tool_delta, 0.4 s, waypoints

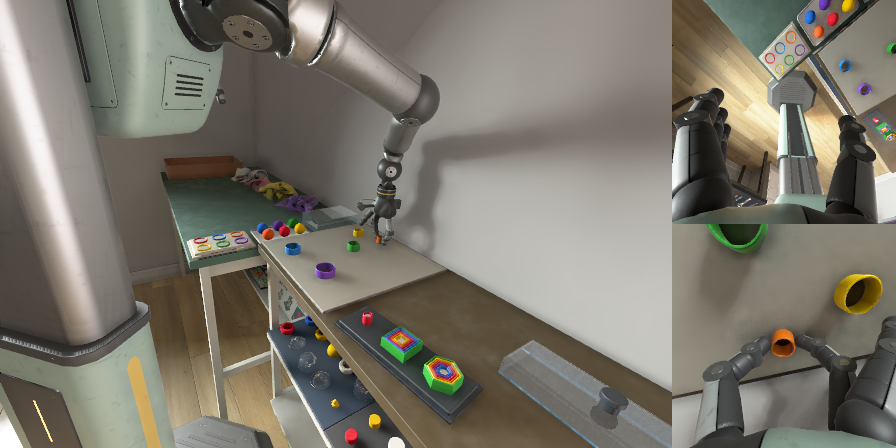R 168 408 938, -2 100 3, -36 -4 93, 27, tips 0 -24 145, 23 102 129, 0 20 146, -23 102 129. L -377 -6 885, 0 100 0, 97 0 -24, 126, tips 0 76 145, 23 -74 147, 0 -74 147, -23 -74 147. Camera 435, 2 36 93, 100 -4 0

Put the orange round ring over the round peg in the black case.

R500500500500500500483t500504500i500499501m500495499r500499501 L500500500500500500500
